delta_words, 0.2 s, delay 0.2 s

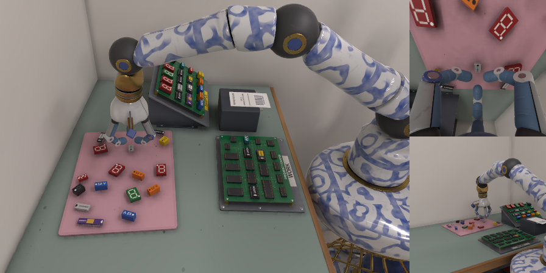R -161 555 659, -8 99 12, -95 -12 30, 23, tips 0 -20 132, 16 10 132, -17 9 133. Base. Camera 594, 4 63 78, 100 -6 0

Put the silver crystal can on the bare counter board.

R left 2 down 1 near 2 tipnear 5 cw 1 tipright 4 open 1t500500500i500500500m500501500 B500500500
